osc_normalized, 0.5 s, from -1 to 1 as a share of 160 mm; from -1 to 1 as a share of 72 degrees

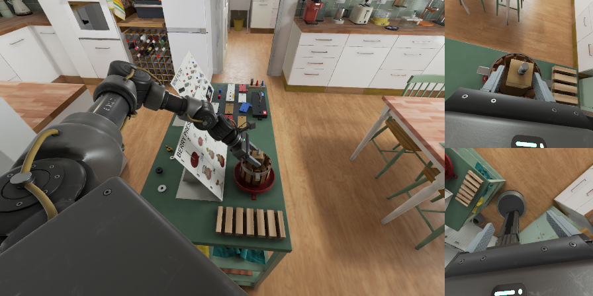R 322 -215 495, 0 0 -100, 0 -100 0, 110. L 595 255 150, 39 -59 -71, -83 -56 0, 59. Base. Head 38 46. Camera 113 50 736, 54 43 -72, 62 -78 0

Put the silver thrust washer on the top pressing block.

[0.000, 0.000, 0.000, 0.000, 0.000, 0.000, -1.00, 0.002, 0.004, 0.306, 0.000, 0.000, 0.000, -0.07, 0.000, 0.000, 0.000, 0.000, 0.000]
